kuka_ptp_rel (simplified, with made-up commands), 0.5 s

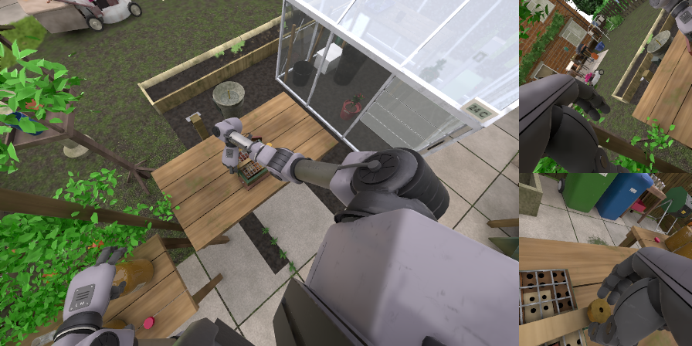R joints 30 12 52 43 -101 -118, 476 -302 120, 2 0 -100, -37 93 -1, 32, tips 15 24 124, 23 70 125, 5 71 125, -11 40 66, -27 38 59. L joints 11 5 135 31 -96 -34, 480 201 422, 34 -2 -94, -63 74 -24, 72, tips 15 -4 124, 24 -90 126, 5 -90 125, -11 -40 66, -27 -38 59. Torso joints 667. Base. Head -60 69. Camera 188 -48 954, 18 -31 -93, -87 -50 0

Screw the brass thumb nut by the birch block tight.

R: PTP_REL {A1 -0.67, A2 0.44, A3 0.72, A4 1.48, A5 1.49, A6 2.48}
R: GRIP(23.3)
R: SET_thumb({thumb_x 0.2, thumb_y 1.2, thumb_z 0.2})
R: SET_index({index_x -0.4, index_y -0.5, index_z 0.1})
R: SET_middle({middle_x 0.0, middle_y -1.9, middle_z 0.2})
L: PTP_REL {A1 0.09, A2 0.03, A3 -0.07, A4 0.03, A5 0.02, A6 0.01}
L: GRIP(71.6)
